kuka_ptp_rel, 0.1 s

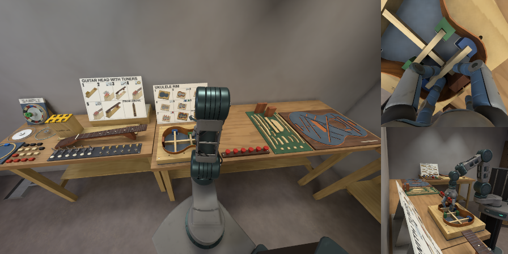R joints 37 3 1 132 1 45 81, 406 -288 59, 2 -3 -100, -53 -85 1, 100, tips 0 -26 158, 37 0 158, 0 93 158, -9 0 158. Torso joints 576. Base. Head -37 43. Camera 6 113 693, 58 -44 -68, -61 -80 0

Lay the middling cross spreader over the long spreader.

PTP_REL {A1 0.00, A2 0.03, A3 0.41, A4 0.09, A5 -0.02, A6 -0.50, A7 -0.01}
GRIP(85.4)
